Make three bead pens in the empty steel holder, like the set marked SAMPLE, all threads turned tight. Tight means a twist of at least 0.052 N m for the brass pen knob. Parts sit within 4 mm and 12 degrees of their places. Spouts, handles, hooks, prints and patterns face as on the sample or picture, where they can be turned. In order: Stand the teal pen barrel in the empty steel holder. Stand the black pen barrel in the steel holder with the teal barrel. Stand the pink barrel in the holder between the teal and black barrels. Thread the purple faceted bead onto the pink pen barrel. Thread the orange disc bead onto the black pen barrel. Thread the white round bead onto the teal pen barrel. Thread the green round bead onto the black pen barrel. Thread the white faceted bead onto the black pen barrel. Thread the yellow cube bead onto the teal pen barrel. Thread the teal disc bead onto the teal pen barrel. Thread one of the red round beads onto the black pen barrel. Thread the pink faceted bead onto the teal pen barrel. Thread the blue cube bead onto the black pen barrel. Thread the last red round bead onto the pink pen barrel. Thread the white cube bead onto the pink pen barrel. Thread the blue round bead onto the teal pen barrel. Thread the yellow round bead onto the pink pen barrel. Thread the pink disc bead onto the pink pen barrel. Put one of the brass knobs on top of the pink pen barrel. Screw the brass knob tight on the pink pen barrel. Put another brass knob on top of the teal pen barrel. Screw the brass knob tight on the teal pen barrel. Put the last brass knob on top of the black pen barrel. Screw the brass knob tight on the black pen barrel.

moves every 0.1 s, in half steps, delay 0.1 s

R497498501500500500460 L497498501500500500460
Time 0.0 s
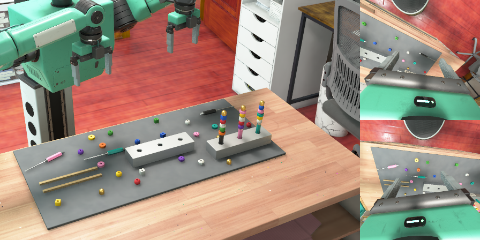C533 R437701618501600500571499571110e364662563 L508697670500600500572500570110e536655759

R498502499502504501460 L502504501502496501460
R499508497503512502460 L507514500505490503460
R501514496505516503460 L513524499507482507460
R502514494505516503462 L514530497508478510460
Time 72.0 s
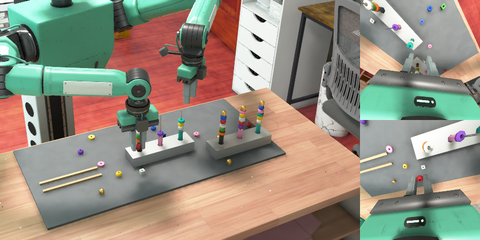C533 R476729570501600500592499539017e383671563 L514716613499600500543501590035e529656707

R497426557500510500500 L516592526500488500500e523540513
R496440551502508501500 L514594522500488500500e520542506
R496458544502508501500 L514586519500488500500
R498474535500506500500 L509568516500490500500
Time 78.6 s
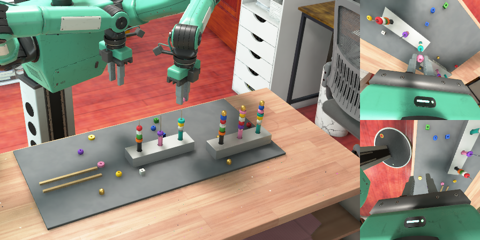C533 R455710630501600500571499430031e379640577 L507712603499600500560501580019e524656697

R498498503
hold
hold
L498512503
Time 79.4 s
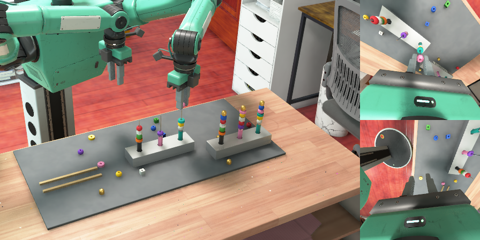C533 R454710630501600500571499430031e379640577 L507718604499600500560501580019e525658697

L498530503
R499498502500502500500 L499536502
L497540501
L497528501
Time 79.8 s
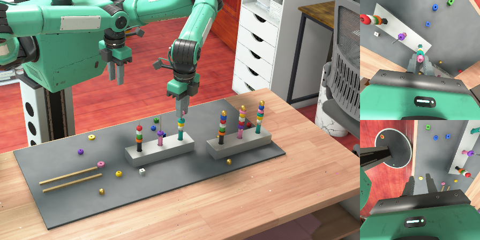C533 R454709630501600500571499429031e379640577 L507726604499600500560501580019e526661696

L499512502500500500511
hold
hold
hold
L499496502
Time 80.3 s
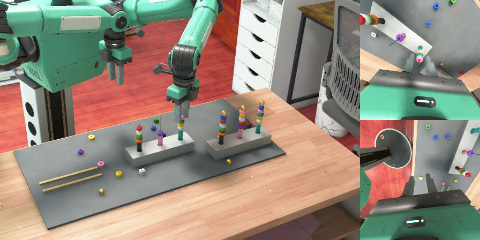C533 R454709630501600500571499429031e379640577 L507729604499600500560501580030e527663696

L499484502
L501468503e493484500
L509442508500496500500
R501500503 L520426516500494500505
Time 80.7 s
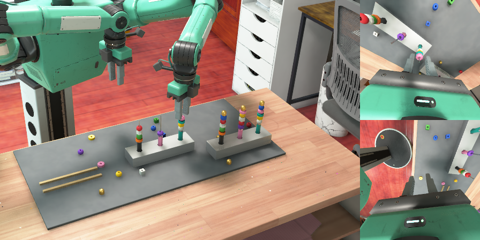C533 R455710630501600500571499429031e379640577 L508724604499600500559501580030e527662696

R509508501 L548446533500488500500
R521520498 L575480547500480500500
R542540492 L587514553500476500500e530510552
R558556487 L586534552500476500500e529518549
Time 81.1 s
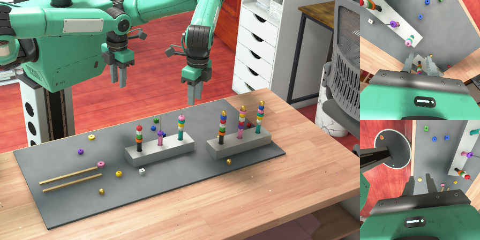C533 R458713629502600500570499429031e381641577 L520715611499600500550501587035e529658703

R565564484 L581546549500478500500e530526545
R567566483 L575552547500480500500e528530541
R567568483 L573554546500478500500e524530536
R569570482 L573554546500478500500
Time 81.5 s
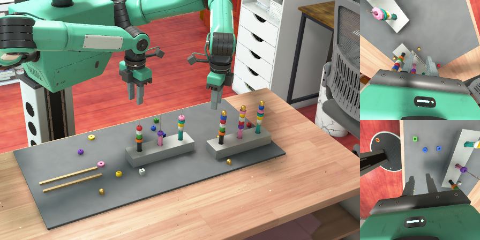C533 R473727625501600500570500429031e394648577 L537726621499600499535501594035e535662714

R569568482 L571554545498478499500
R567564483 L571554545499478497500
R556556486e552542512 L573554546501478498500
R542544488e541534511 L570552543500480500500
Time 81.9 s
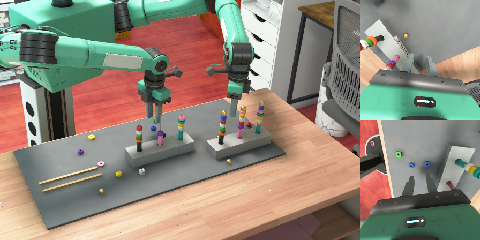C533 R488742622501600501570500429031e407658579 L554738630499600499519501598035e540669723

R529528493e529526508 L560544537500482500500
R516518494e519520504 L547534530500486500500
R507508497e510512502 L530522521501490498500
R501502498e506508502 L518514513499494497500
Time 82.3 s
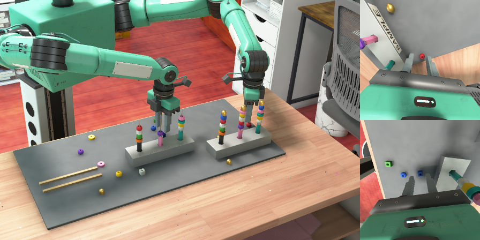C533 R494748620501600500570499429031e414663581 L567748638498600499506501600035e543675728

L508506506
R497498501 L502500504500498500500
hold
hold
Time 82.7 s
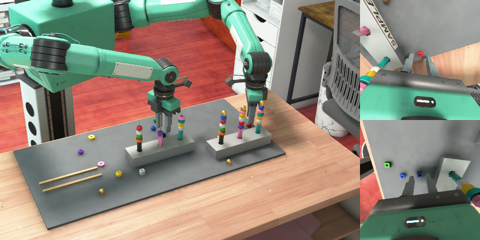C533 R494748620501600500570499429031e414663581 L569749639499600499504501600035e543676729

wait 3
R496498499 L494496498
hold
hold
L497498501
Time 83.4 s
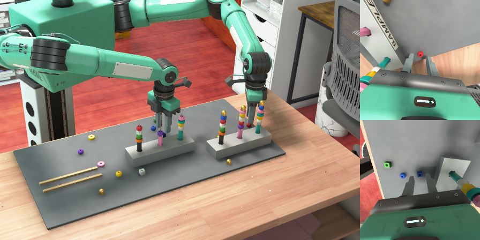C533 R494748620501600500570499429031e414663581 L569749639499600499504501600035e543676729

hold
R496500499500500500497
R496508499
R496518499500500500497
R497526501
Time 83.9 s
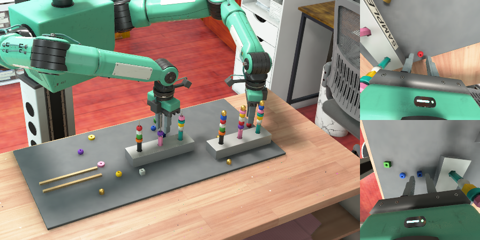C533 R494749620501600500570499429028e414664581 L569749639499600499504501600035e543676729

R497526501
R497520501
R497512501
R497506501
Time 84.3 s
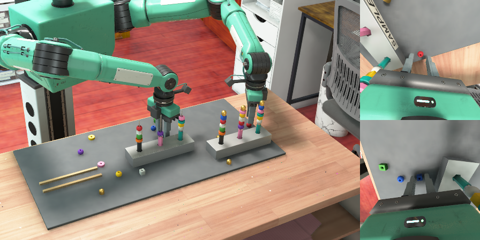C533 R494754620501600500570499429025e415667581 L569749639499600499504501600035e543676729

R497502501500502500497
hold
hold
hold
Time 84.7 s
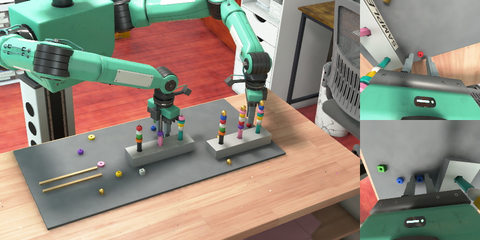C533 R494756620501600500570500428025e416667581 L569749639499600499504501600035e543676729

hold
R496498499501500498497
hold
R497498501500500500497
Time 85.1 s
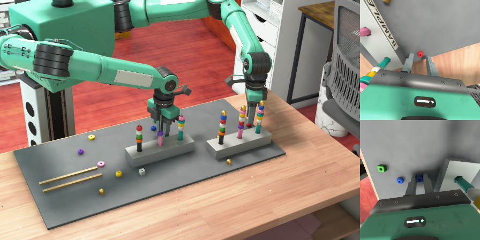C533 R494756620501600501570500428019e415667580 L569749639499600499504501600035e543676729

hold
R497498501500500500497
hold
R496498499500500500497
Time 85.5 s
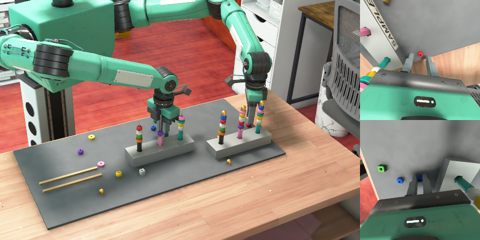C533 R494755620501600501570500428014e415667580 L569749639499600499504501600035e543676729

hold
R497496501
R497484501
R497466498
R489444485500502500500
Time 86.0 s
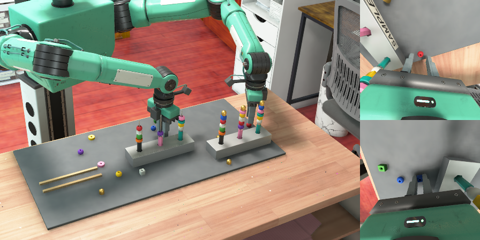C533 R494754620501600501570500428014e415667580 L569749639499600499504501600035e543676729

R479426471500506500500e464464489
R470418455500508500500e451460486
R466418444500510500500
R463420441500512500500
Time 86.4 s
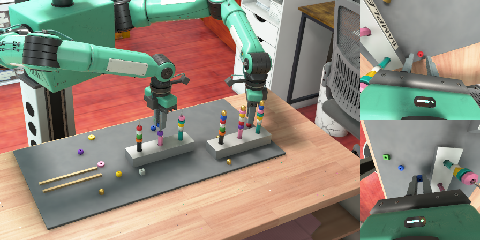C533 R491740614501600500567500426014e407659578 L569749639499600499504501600035e543676729

R466420440500512500500
R465420442500512500500
R465424442500512500500
R464434443500510500500e454480492
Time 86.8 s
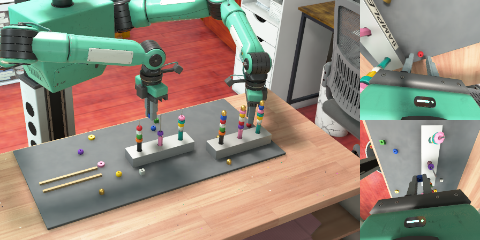C533 R483723601501600501560500420014e394653575 L569749639499600499504501600035e543676729

R468446448500508500500
R475464458500508500500
R482482470
R488492482499502502500
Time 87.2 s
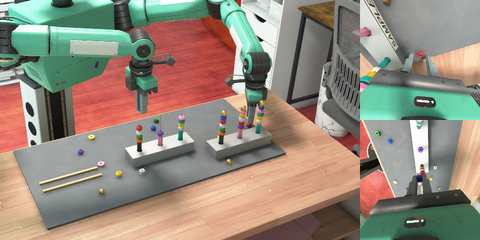C533 R477711590502600501555500416014e384649573 L569749639499600499504501600035e543676729

R492496490
hold
hold
hold
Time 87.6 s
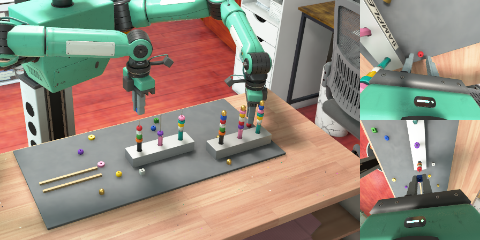C533 R476711587501600501554500416014e383650572 L569749639499600499504501600035e543676729

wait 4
R498510503
R498522503 L497500501500500500497
R496530502 L497508501
R497530501 L499520502
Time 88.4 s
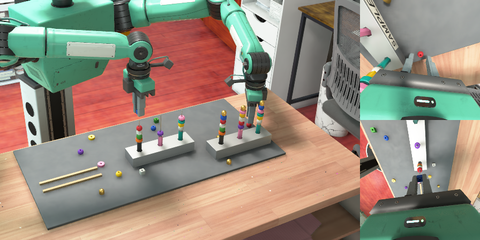C533 R476713588501600500554500416014e383650572 L569749639499600499504501600035e543676729

R497526501 L499526502500500500497
R499522502 L499526502
R499524502 L497518501
R496526502e507508497 L496510502
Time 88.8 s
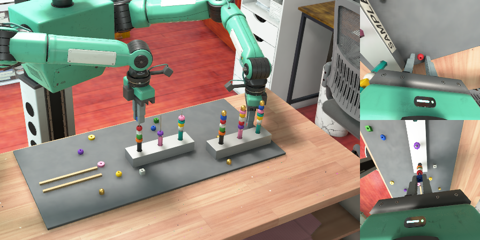C533 R476719587501600500554500416014e384653571 L569755639499600499504501600029e543679728

R494518501 L496506502
R497508501
hold
hold
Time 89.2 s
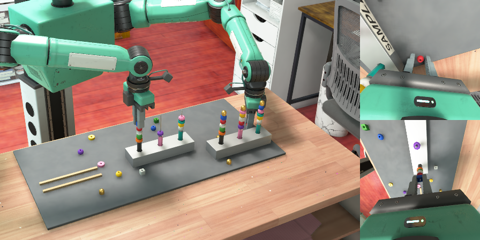C533 R476723588501600500554500416014e384654570 L569757639499600499504501600029e544680728

R497500501500500500511 L497498501500500500497
hold
L497498501500500500497
hold
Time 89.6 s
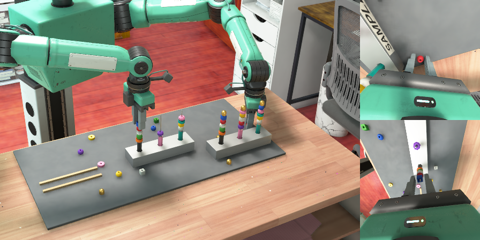C533 R476724587501600501554500416025e384654570 L569757639499600499504501600026e544680728

L499496502500500500497
hold
L497498501499500497497
hold
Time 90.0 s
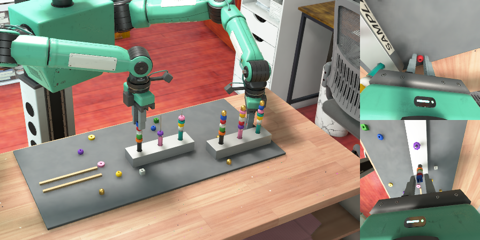C533 R476724588501600500554500416025e384654570 L569757639499600499504501600020e544680728

L497498501500500500497
hold
hold
hold
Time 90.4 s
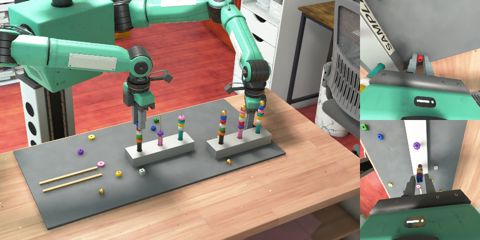C533 R476724587501600500554500416025e384654570 L569757639499600499504501600018e544680728

R497496501 L497496501
R497484501 L497484501
R493468500 L493466500
R475452495501504498500 L475446490e492472490
R450444487501510498510 L453434477
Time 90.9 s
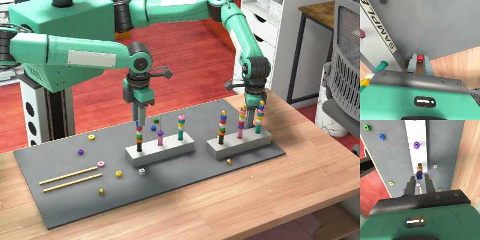C533 R475719587501600501554500416025e384653571 L568752639499600499504501600018e543678729

R422454475500514500500 L431432462
R405474468500514500500 L419440456
R397486465500516500500e406502488 L418444453
R399490467500516500500e402506493 L420444454500498500500
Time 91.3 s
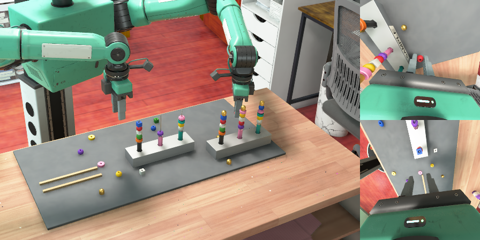C533 R459711582502600501545500411035e368650569 L554739631500600499504501600018e541671725

R400492469499516502500e404514494 L419444456e478466455
R398494471499516502500e406522495 L419444459e474466453
R400494469500516500500e405526500 L419444456e473468452
R401496470502516501500e407530504 L419446456e471472451
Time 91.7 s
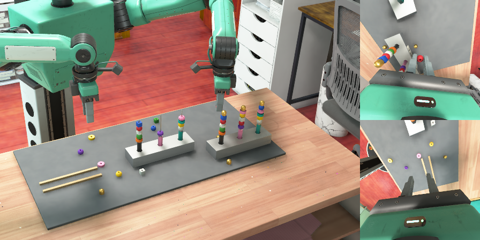C533 R437710575502600500534499406035e346653567 L537727621500600499503501600018e536663717

R415496475499514502500 L419446456e469474450
R433496480499512502500 L419450456500498500500e466476447
R455496488500508500500 L417456455e464478443
R471496492500504500500 L416466456e461480441
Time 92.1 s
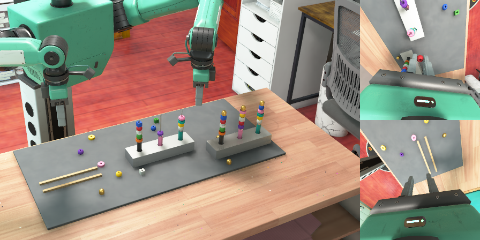C533 R420710569502600500524499403035e327659569 L518717611500600499502501600018e529656707

R485496497499502502500 L413476454e459486440
L414486452499498502500e457494439
L424492459e461498444
R499498504 L437496468e467500453
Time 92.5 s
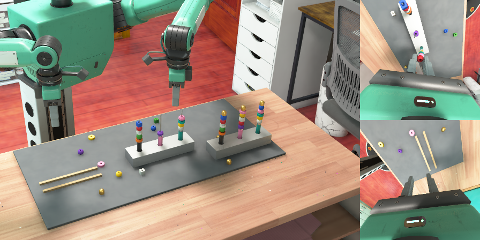C533 R417710568502600500523499403035e323661570 L500712600499600499501501600018e521652694

L458498480
L474498489
L486498495
hold
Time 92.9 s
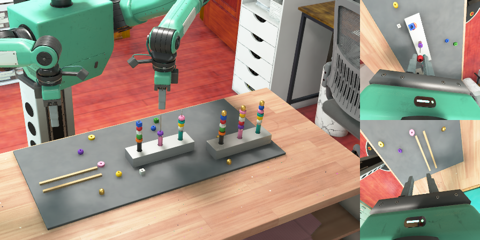C533 R417709568502600500523499403035e323661570 L491712595499600499501501600018e515652688

L499498502
hold
hold
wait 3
R502496504 L503500507
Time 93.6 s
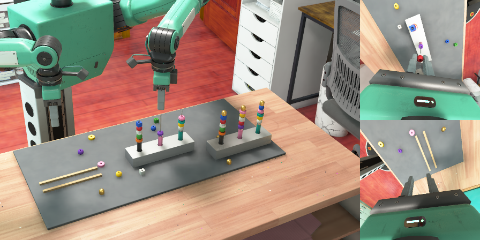C533 R417709568502600500523499403035e323661570 L491712595499600499501501600018e515652687

R504496505 L504500508
hold
hold
hold
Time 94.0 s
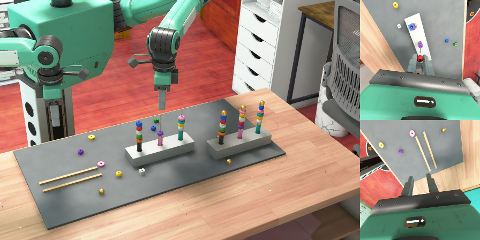C533 R418709568502600500523499403035e324661570 L491712595499600499501501600018e515652688

L499512504
L499524504
L501530506
L501530503
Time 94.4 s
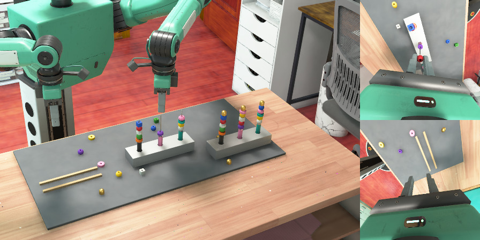C533 R417709568502600500523499403035e324661570 L491716596499600499501501600018e516653687

L501530503
L499530504
L499544504
L501558503500500500500e504524488
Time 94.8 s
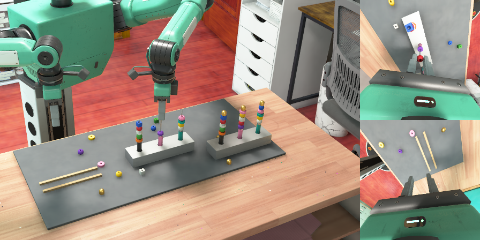C533 R417709568502600500523499403035e324661570 L491723596499600499501501600018e517656687

L501558503
L499544502
L498526503
L499510504500500500511
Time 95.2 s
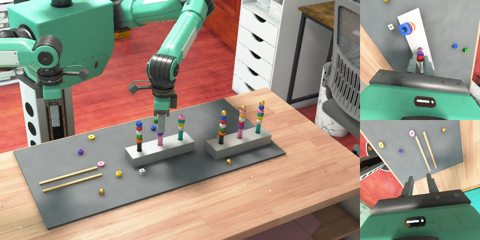C533 R417709568502600500523499403035e324661570 L491735595499600499501501600018e518661685

hold
L501500503
hold
L501496503
L501482503
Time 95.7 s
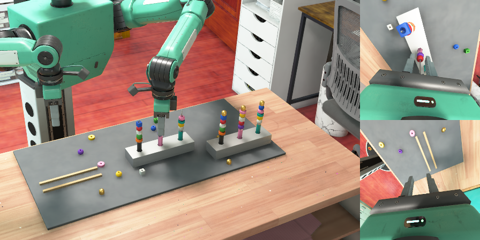C533 R417709568502600500523499403035e324661570 L491735595499600499501501600029e519662685

L501464503
L499438504
L499414502
L492410487500494500500
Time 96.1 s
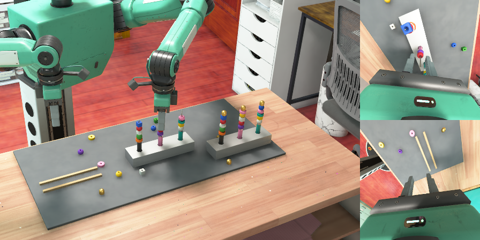C533 R417709568502600500523499403035e324661570 L491728595499600499501501600029e518659686

L483424469500486500503e457474470
L471456441500482500500e441492442
L462486418500478500500e428516421
L458516410500476500500
